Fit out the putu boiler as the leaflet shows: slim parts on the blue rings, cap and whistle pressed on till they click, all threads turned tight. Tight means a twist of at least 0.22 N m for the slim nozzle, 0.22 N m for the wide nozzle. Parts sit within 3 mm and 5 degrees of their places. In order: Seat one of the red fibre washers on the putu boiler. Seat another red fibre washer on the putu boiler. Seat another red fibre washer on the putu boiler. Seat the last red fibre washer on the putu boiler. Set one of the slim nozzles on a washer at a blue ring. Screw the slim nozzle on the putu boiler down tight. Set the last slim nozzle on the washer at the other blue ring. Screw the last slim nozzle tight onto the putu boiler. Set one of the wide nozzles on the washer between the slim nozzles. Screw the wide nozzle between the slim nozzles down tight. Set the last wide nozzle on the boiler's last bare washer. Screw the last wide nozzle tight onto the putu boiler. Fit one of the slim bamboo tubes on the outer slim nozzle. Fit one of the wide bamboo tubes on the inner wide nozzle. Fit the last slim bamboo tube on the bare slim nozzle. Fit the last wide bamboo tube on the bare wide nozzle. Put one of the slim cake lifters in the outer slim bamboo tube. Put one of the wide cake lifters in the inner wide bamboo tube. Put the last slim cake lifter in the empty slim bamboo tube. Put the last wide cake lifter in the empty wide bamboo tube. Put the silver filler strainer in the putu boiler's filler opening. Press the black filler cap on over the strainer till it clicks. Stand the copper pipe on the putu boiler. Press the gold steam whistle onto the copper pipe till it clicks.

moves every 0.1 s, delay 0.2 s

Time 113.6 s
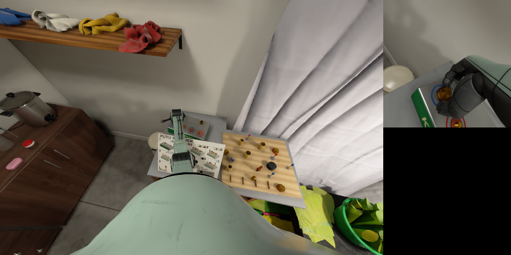C554 R466712419500600501469500595045t519524649i531587650m508588650r487549579e498644308

R502502500500474501500
R502501500499474501500
R502501500499482500500
hold
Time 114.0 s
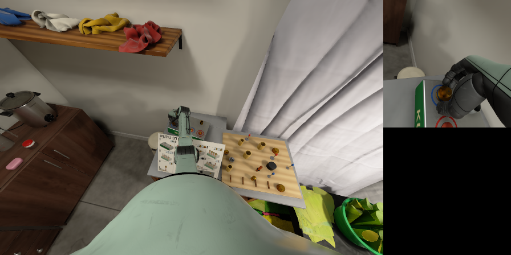C554 R466712419500600501439499579045t519524649i531587650m508588650r487549579e501639314

R501501500499499501500
hold
hold
hold
